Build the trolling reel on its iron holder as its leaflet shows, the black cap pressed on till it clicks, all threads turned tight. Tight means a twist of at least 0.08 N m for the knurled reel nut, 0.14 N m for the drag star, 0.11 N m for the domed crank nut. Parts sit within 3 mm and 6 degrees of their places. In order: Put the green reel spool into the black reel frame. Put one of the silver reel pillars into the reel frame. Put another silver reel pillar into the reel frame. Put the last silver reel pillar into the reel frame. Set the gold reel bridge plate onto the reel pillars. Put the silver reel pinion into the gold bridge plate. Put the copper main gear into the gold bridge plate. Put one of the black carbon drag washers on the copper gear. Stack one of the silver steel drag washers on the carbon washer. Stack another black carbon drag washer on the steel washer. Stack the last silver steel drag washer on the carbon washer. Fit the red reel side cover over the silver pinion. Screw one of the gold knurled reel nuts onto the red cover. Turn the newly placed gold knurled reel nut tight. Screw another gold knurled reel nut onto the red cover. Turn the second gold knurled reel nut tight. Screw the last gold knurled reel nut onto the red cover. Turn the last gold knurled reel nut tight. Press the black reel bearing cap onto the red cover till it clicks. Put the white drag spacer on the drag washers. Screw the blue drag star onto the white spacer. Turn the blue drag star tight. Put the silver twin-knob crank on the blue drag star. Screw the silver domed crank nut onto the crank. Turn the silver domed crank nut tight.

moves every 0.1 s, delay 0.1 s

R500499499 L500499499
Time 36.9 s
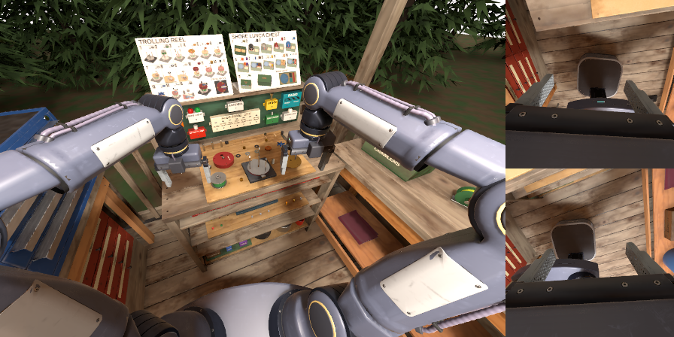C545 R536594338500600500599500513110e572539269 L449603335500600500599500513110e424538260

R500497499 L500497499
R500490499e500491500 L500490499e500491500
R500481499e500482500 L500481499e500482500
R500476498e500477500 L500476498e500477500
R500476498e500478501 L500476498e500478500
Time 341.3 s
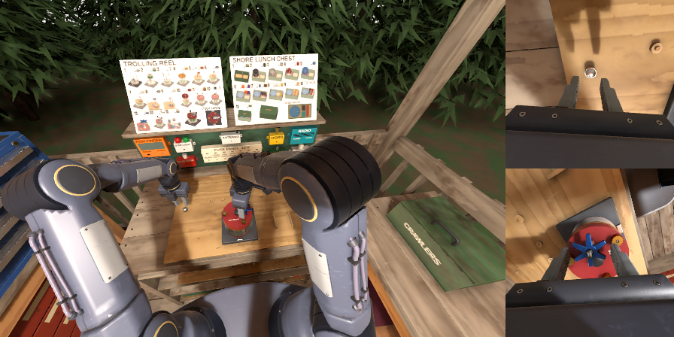C545 R491647338500600500478500403063e521542282 L418667357500600500600500496032e411561294

R501500499500488500500
R501500499500474500500
R502499500500457500500
R501499499500446500500
R501499499500443500500
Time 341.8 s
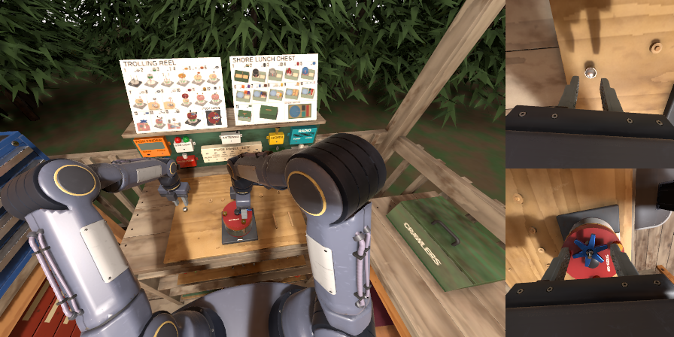C545 R491647338500600500524500403063e526542285 L418667357500600500600500496032e411561294

R501500499500441500500
R501500499500442500500
R501499499500442500500
R501499499500442500500
R501499499500442500500
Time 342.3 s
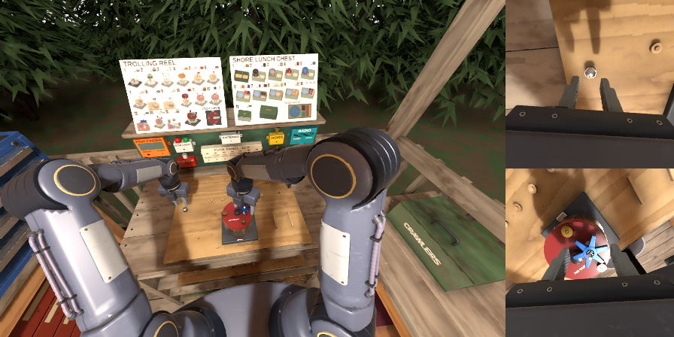C545 R491647338500600500597500475063e535543291 L418667357500600500600500496032e411561294

R500500499499443500500
R500500499499442500500
R501500499500442500500
R501499499500443501500
R501499499500441501500
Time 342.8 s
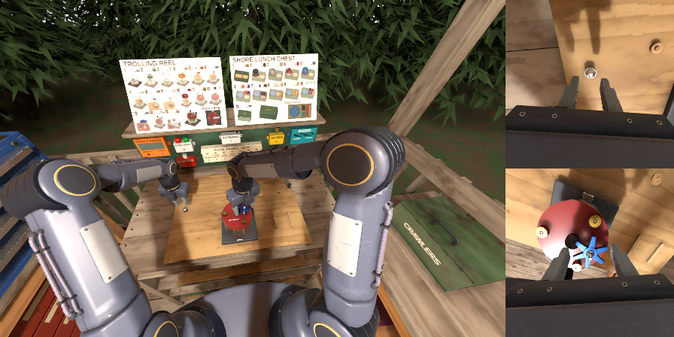C545 R491647338500600500570500571063e542545297 L418667357500600500600500496032e411561294

R501499499500441500500
R501499499500441500500
R500499499500441500500
R501500499500441500500
R501500499500443500500
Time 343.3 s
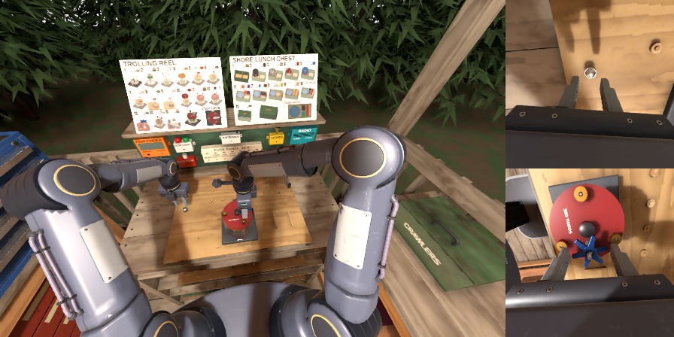C545 R490646338500600500470500596063e548548302 L418667357500600500600500496032e411561294

R501500499500443500500
R500499499500443500500
R500499499500442500500
R500500499500441501500
R501500499500442501500
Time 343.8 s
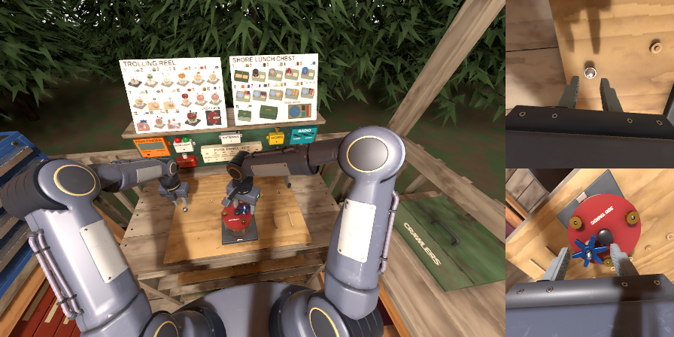C545 R490646338500600500402501522063e553552307 L418667357500600500600500496032e411561294

R501500499500454500500
R501499499500477500500
hold
hold
R500500499500500500500
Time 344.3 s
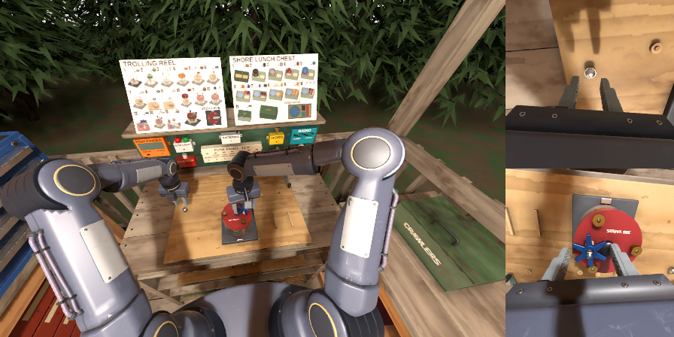C545 R491647338500600499404500471063e556554309 L418667357500600500600500496032e411561294

hold
hold
R501499499501500500479
hold
R501499499500501500500
hold
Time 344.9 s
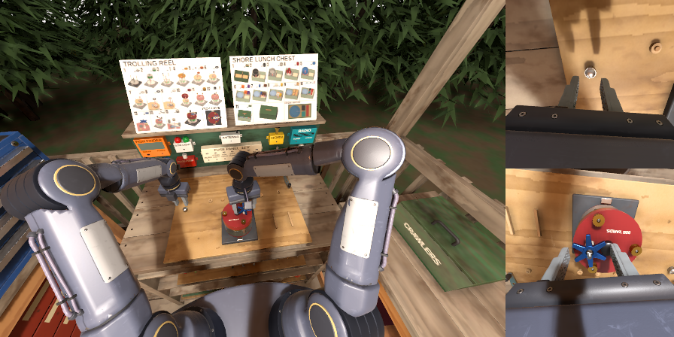C545 R491647338500600500405500470063e555554309 L418667357500600500600500496032e411561294

R500500499500501500500
R500500499500502500500
R500500499500508501500
R500500499500516500500
R500500499500534500500
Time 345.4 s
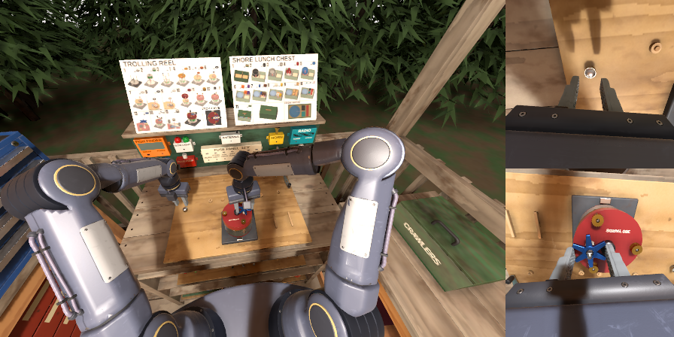C545 R491647338500600500402500479046e555554309 L418667357500600500600500496032e411561294

R500500499500550500505
R500500499501557500500
R500500499501559500500
R500500499500561500500
R500500499500559500500
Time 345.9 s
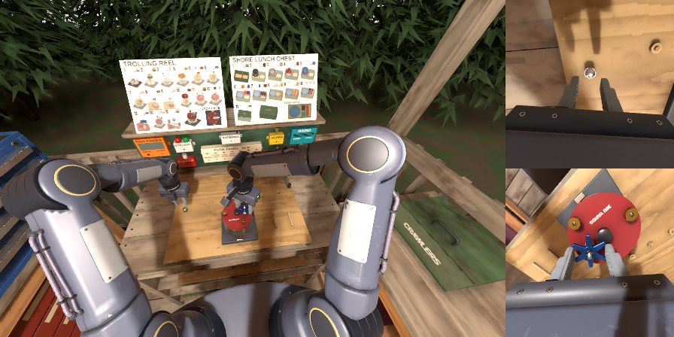C545 R491647338500600500425500566046e550549304 L418667357500600500600500496032e411561294

R500500499500559500500
R500500499500560500500
R500500499500560500500
R500500499501560500500
R500500499501560500500
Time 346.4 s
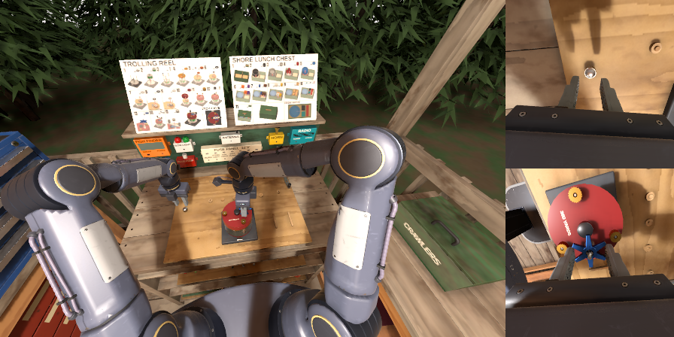C545 R491647338500600500523500597046e544546298 L418667357500600500600500496032e411561294

R500500499500560500500
R500500499500559500500
R500500499500559500500
R500500499500560500500
R500500499500561500500
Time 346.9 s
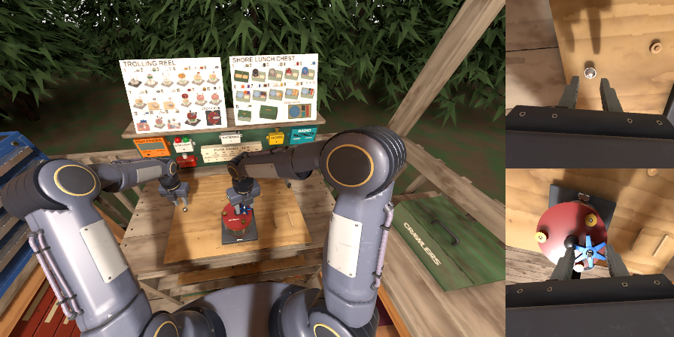C545 R491647338500600500597500524046e537543293 L418667357500600500600500496032e411561294

R500500499500559500500
R500500499500559500500
R500500499500561500500
R500500499500560500500
R500500499500560500500
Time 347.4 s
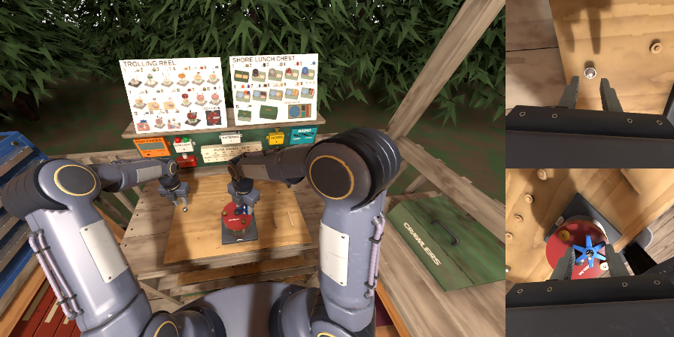C545 R491647338500600500565500424046e529542287 L418667357500600500600500496032e411561294

R500500499500557500500
R500500499500552500500
R500500499500542500500
R500500499500526500500
hold
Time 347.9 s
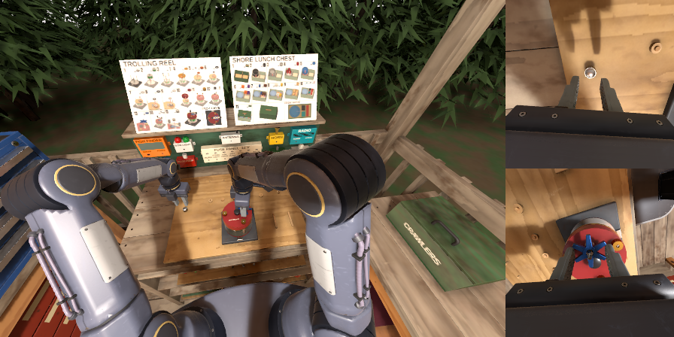C545 R491647338500600500481500402046e522542282 L418667357500600500600500496032e411561295

hold
hold
R500500499500499500517
hold
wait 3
R501499499500500500500
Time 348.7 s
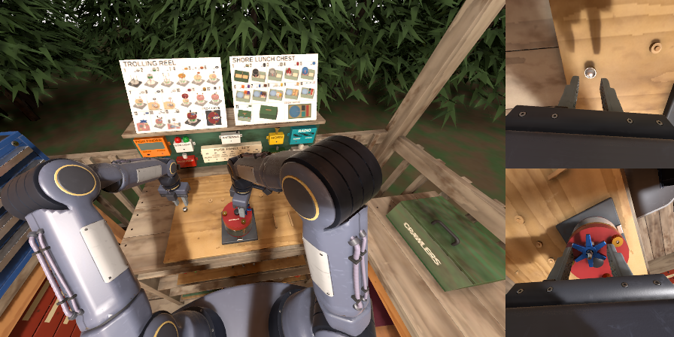C545 R490647338500600500478500402063e522542282 L418667357500600500600500496032e411561294

R502499499500496500500
R502499499500488500500
R501500499500474500500
R501500499500457500500
R501499500500446500500
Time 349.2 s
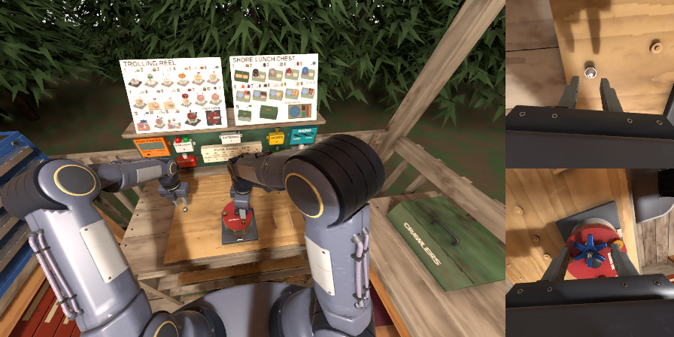C545 R491647338500600500504500400063e525542285 L418667357500600500600500496032e411561294

R501499499500442500500
R501499499500441500500
R501500499500442500500
R501499499500443500500
R501499499500441500500
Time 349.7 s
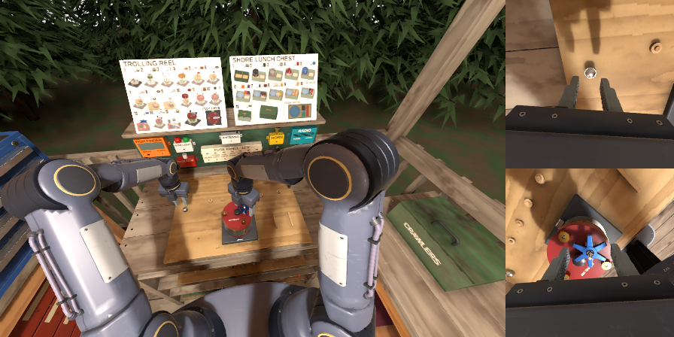C545 R491647338500600500589500454063e534542290 L418667357500600500600500496032e411561294

R501499499500441500500
R500500499500442500500
R500500499500442500500
R501500499499443500500
R501499499499442500500
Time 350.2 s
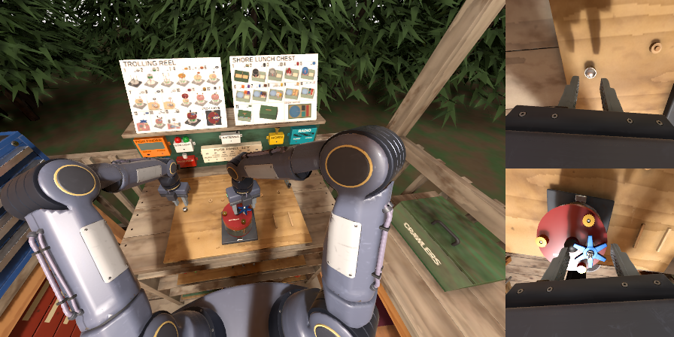C545 R491647338500600500584500555063e541544296 L418667357500600500600500496032e411561294

R501499499500441500500
R501499499500442500500
R501500499500442500500
R500500499500442501500
R500500499500441500500
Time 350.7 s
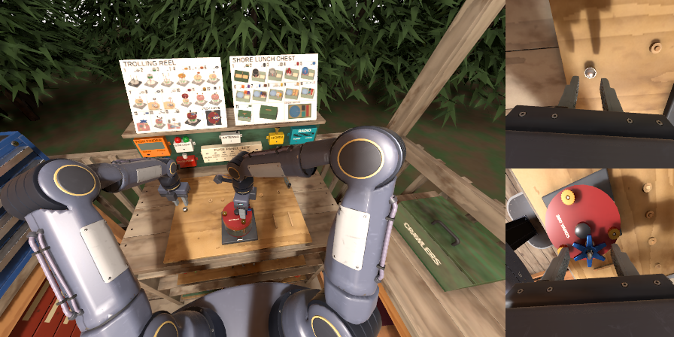C545 R491647338500600500492500600063e547548301 L418667357500600500600500496032e411561294

R501499499500442500500
R501499499500442500500
R501500499500441500500
R500500499500442500500
R500500499500442501500
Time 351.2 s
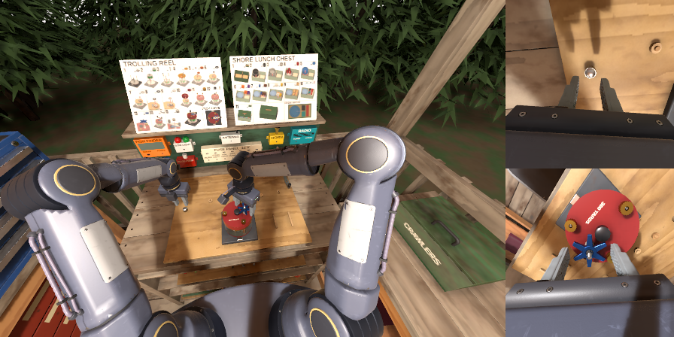C545 R491647338500600500409501542063e552552307 L418667357500600500600500496032e411561294

R501499499500442500500
R501499499500455500500
R500499499500478500500
hold
hold
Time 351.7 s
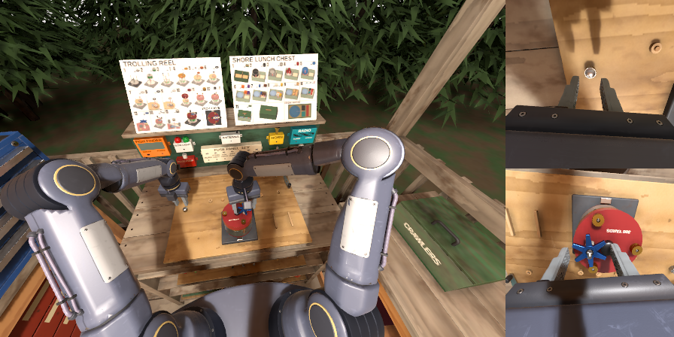C545 R491647338500600500405500470063e556555310 L418667357500600500600500496032e411561294

R501500499
hold
hold
R501500499
hold
hold
hold
R501499499500500500478
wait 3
R501500499500501500500
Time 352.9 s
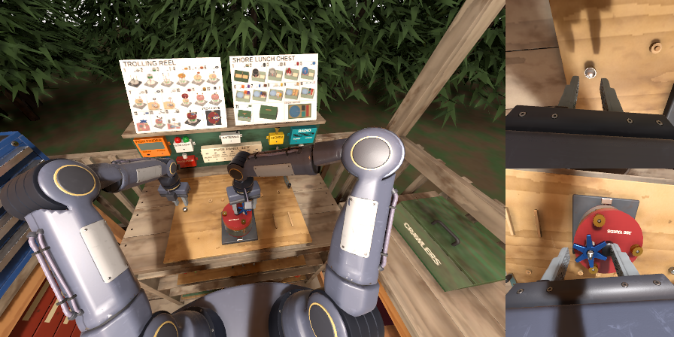C545 R491647338500600500404500471063e556555310 L418667357500600500600500496032e411561294

R501500499500503500500
R500500499500508500500
R501499499500516500500
R501499499501533500500
R501500499501550500500
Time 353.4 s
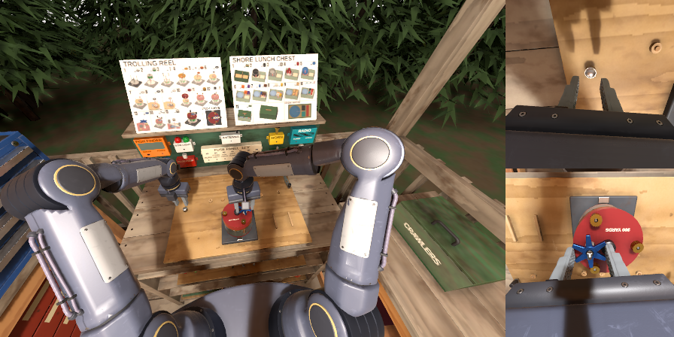C545 R491647338500600499401500488046e554553308 L418667357500600500600500496032e411561294

R501500499500558500505
R501500499500559500500
R501500499500560500500
R501500499500560500500
R501500499500560500500
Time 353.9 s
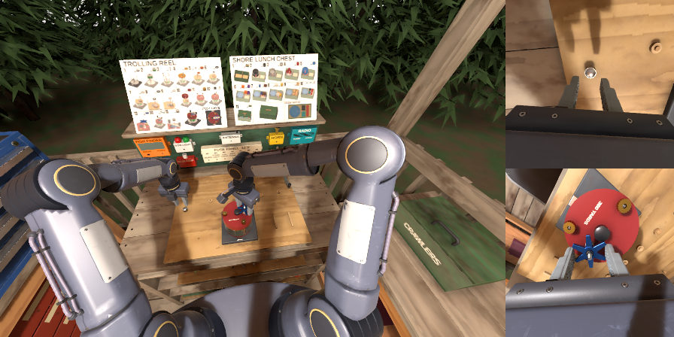C545 R491647338500600500441500581046e549549303 L418667357500600500600500496032e411561294

R501500499500559500500
R501500499500561500500
R501500499500561500500
R501500499500560500500
R501500499500560499500
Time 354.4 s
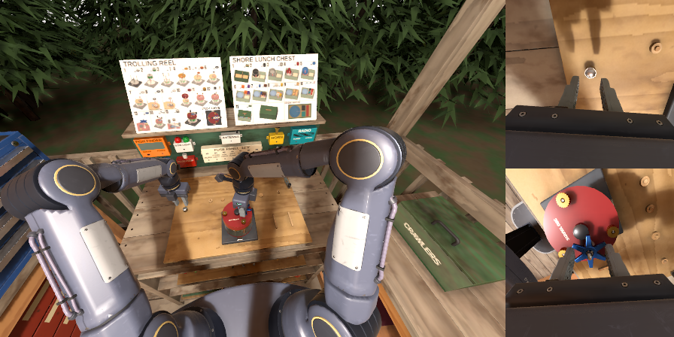C545 R491647338500600500544501590046e543545298 L418667357500600500600500496032e411561294

R501500499500560499500
R501500499500561500500
R501500499501561500500
R501500499500561499500
R501500499500560500500
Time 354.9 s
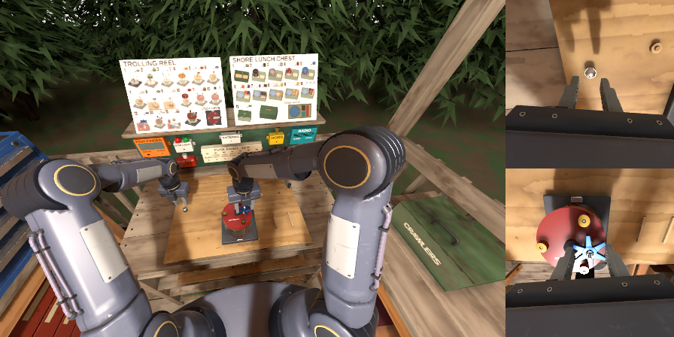C545 R491647338500600500600500502046e536543292 L418667357500600500600500496032e411561294

R501500499500560500500
R501500499500559500500
R501500499500560500500
R501500499500559499500
R501500499500558499500
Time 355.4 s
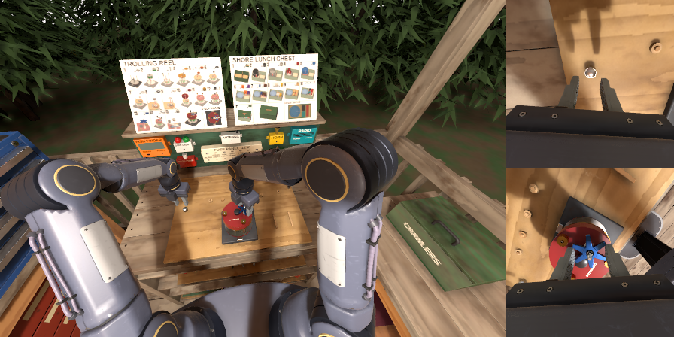C545 R491647338500600500548500412046e528542286 L418667357500600500600500496032e411561294

R501500499500553500500
R501499499500543500500
R501499499500525500500
hold
hold
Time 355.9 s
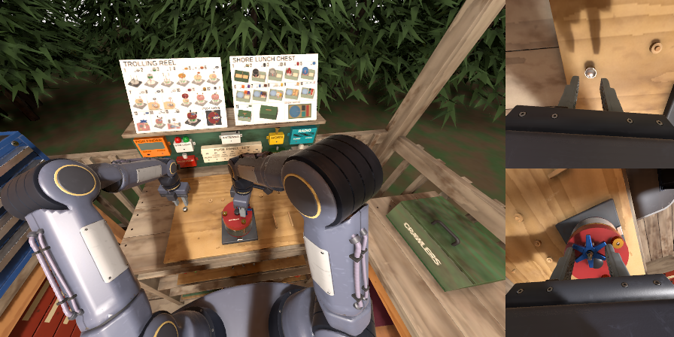C545 R491647338500600500478500403046e522542283 L418667357500600500600500496032e411561294

hold
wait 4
R501499499500500500517
hold
hold
hold
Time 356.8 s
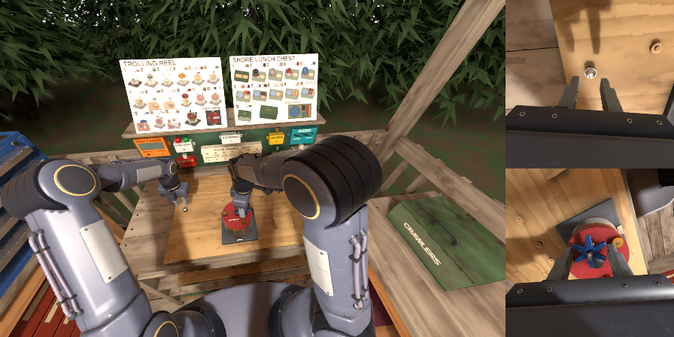C545 R491647338500600500478500402063e522542283 L418667357500600500600500496032e411561294

R501499499
hold
R501499499500496500500
R501499499500488500500
R501499499500475500500
R501500499500459500500
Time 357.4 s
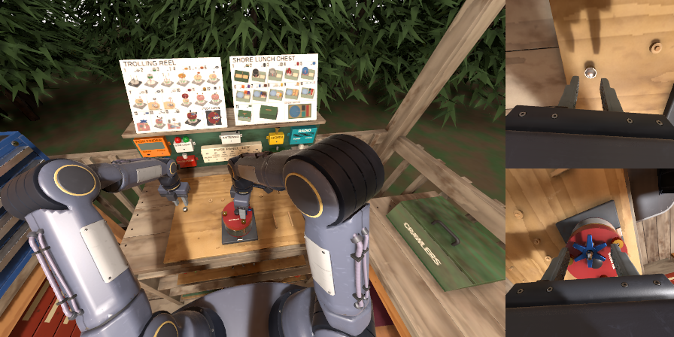C545 R491647338500600500496500400063e524542284 L418667357500600500600500496032e411561294

R501500499500448500500
R501500499500444500500
R501499499500446500500
R501499499500445500500
R501499499500444501500
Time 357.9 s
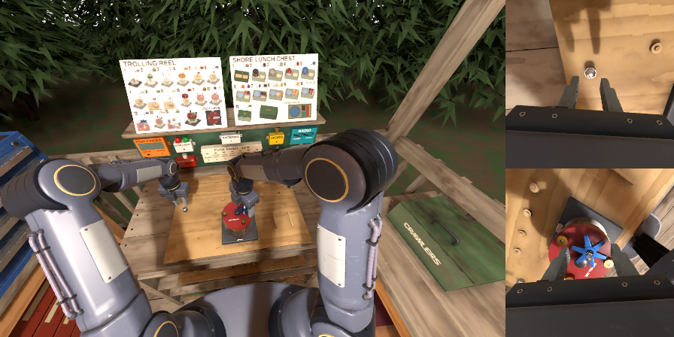C545 R491647338501600500580500440063e532542289 L418667357500600500600500496032e411561294

R501499499500444501500
R501500499500445500500
R500500499500444500500
R500499500500445500500
R501499499500445500500
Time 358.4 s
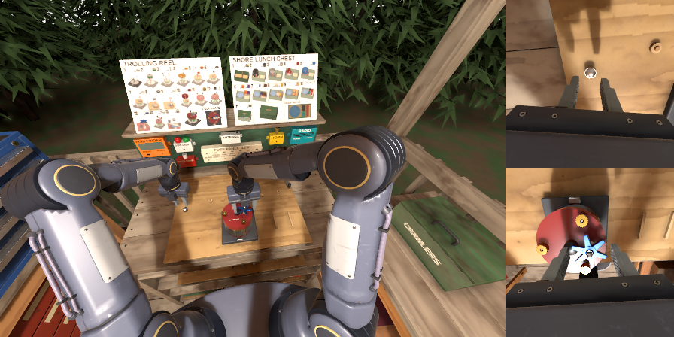C545 R491647338500600500593500537063e539544295 L418667357500600500600500496032e411561294

R501499499500444500500
R501500499500444500500
R500500499500445500500
R500500499500444500500
R501499499500444500500
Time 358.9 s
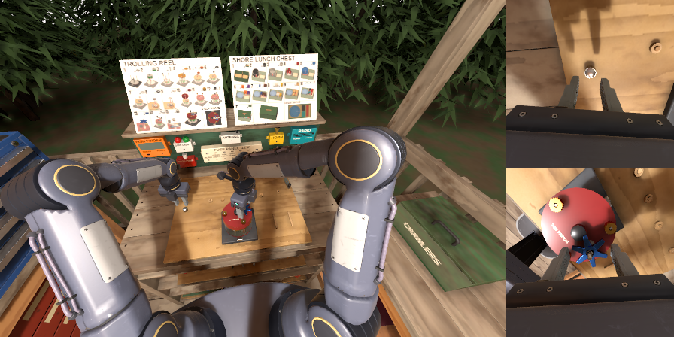C545 R491647338500600500517500598063e545546300 L418667357500600500600500496032e411561294

R501499499500445500500
R501500499500444500500
R501500499500445500500
R501500499500458500500
R500499499500479500500
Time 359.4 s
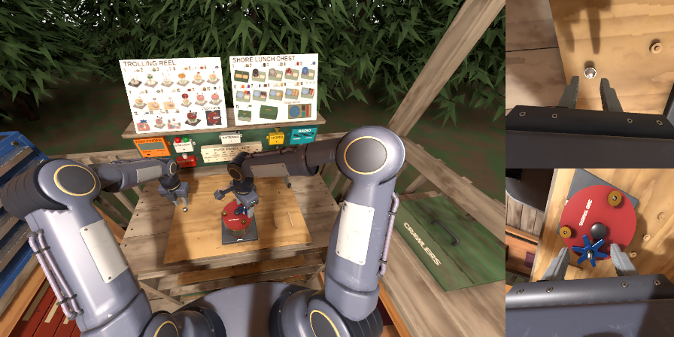C545 R491647338500600500430500572063e550550304 L418667357500600500600500496032e411561294

hold
hold
hold
R501500499500501501478
hold
hold
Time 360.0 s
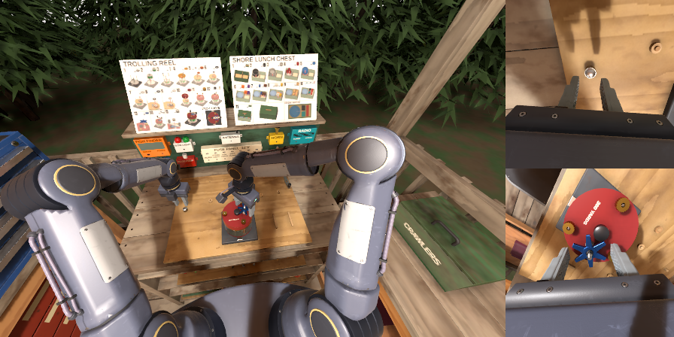C545 R491647338500600500427500568063e551550305 L418667357500600500600500496032e411561294

hold
R501499499500501500500
R501499499500502500500
R501499499500508500500
R501499499500516499500
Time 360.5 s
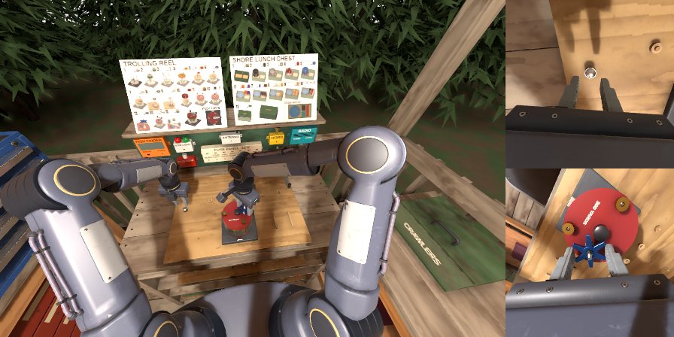C545 R491647338500600500429500570046e551550304 L418667357500600500600500496032e411561294

R501499499500533499500
R501499499500550500505
R501499499500558500500
R501499499500559500500
R501499499500560500500
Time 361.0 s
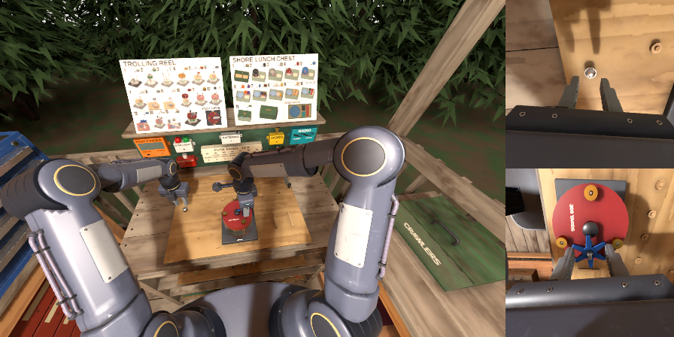C545 R491647338500600500498500600046e546547300 L418667357500600500600500496032e411561294

R501499499500560500500
R501499499500561500500
R501499499500558500500
R501499499500546500500
R501499499500532500500
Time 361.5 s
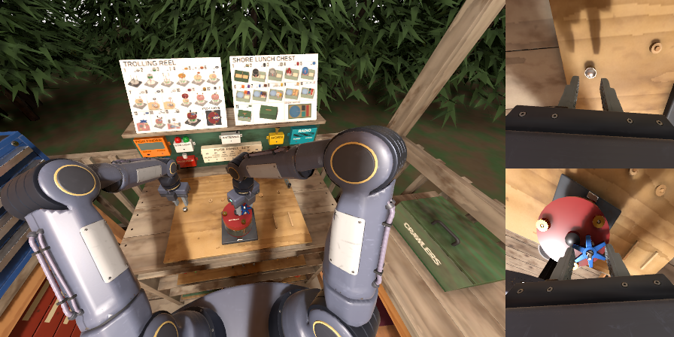C545 R491647338500600500586500551046e540544295 L418667357500600500600500496032e411561294

R501499499500525500500
R501499499500524500500
R501499499500523500500
R501499499500524500500
R501499499500524500500
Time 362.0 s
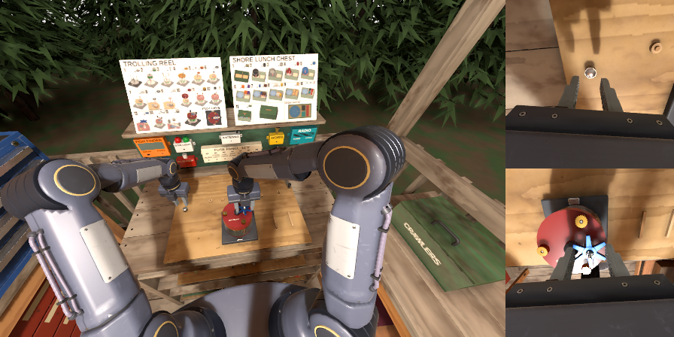C545 R491647338500600500600500507046e537543293 L418667357500600500600500496032e411561294

R501499499500523500500
R501499499500518500500
R501499499500512500500
R501499499500510500500
R501499499500509500500
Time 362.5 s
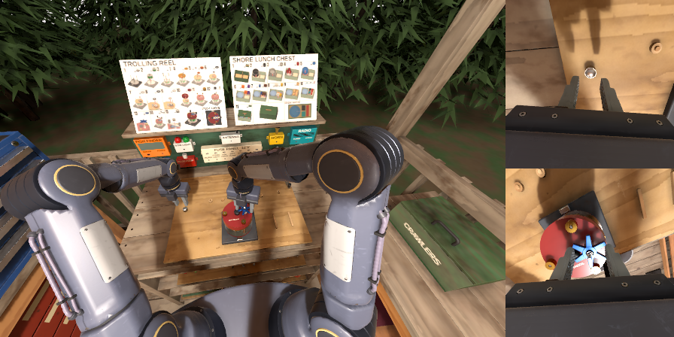C545 R491647338500600500597500474046e535543291 L418667357500600500600500496032e411561294

R501499499500510500500
R501499499500509500500
R501499499500510500500
R501499499500510500500
R501499499500510500500
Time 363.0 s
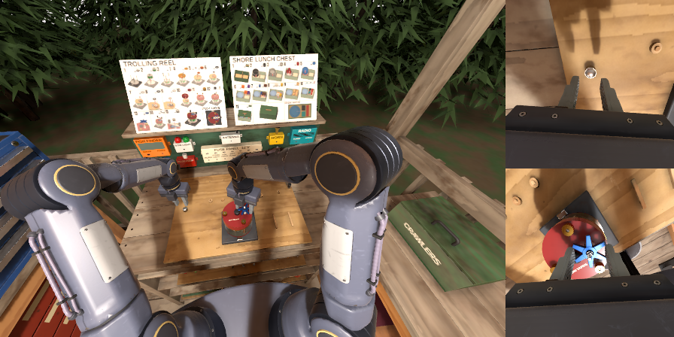C545 R491647338500600500591500458046e534542290 L418667357500600500600500496032e411561294

R501499499500510500500
R501499499500510500500
R501499499500509500500
R501499499500507500500
R501499499500505500500
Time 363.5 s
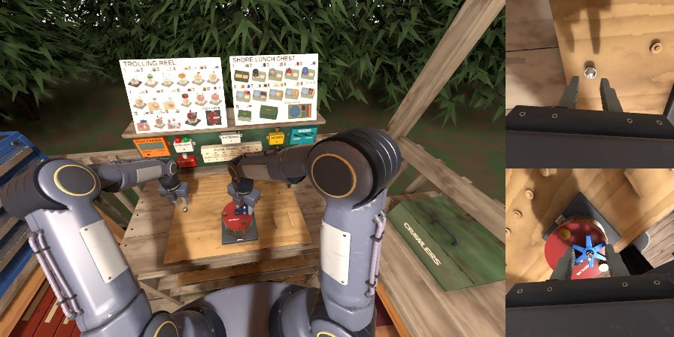C545 R491647338500600500583500444046e532542290 L418667357500600500600500496032e411561294

R501499499500504500500
R501499499500504500500
R501499499500504500500
R501499499500504500500
R501499499500504500500
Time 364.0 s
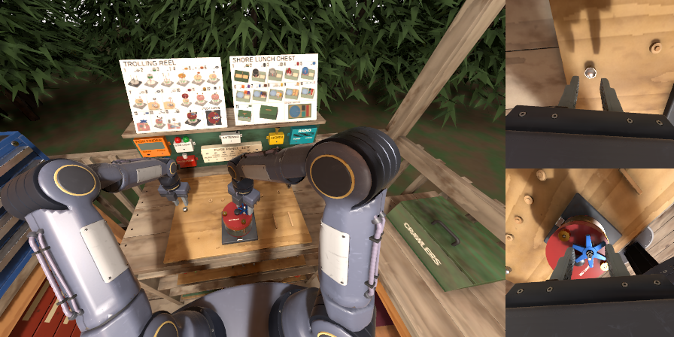C545 R491647338500600500579500439046e532542289 L418667357500600500600500496032e411561294

R501499499500504500500
R501499499500504500500
R501499499500504500500
R501499499500504500500
R501499499500505500500
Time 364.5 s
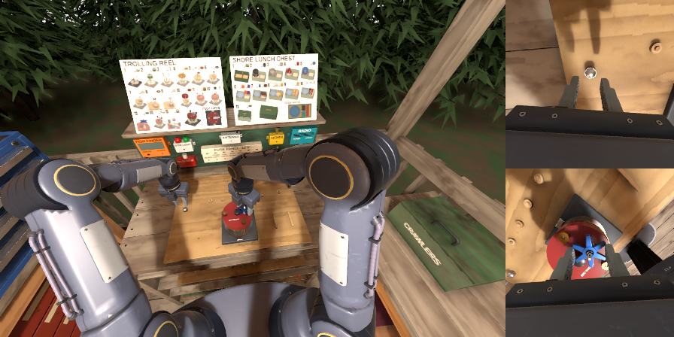C545 R491647338500600500576500434046e532542289 L418667357500600500600500496032e411561294

R501499499500507500500
R501499499500509500500
R501499499500500500500
hold
hold
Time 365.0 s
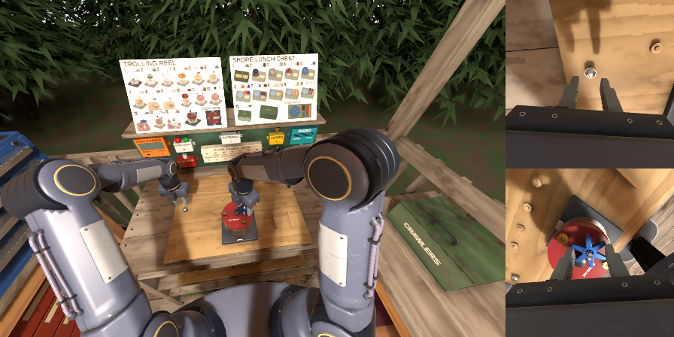C545 R491647338500600500573500432046e531542289 L418667357500600500600500496032e411561294

hold
hold
R501499499500501500500
R501499499500502500500
hold
hold
R501499499500502500517
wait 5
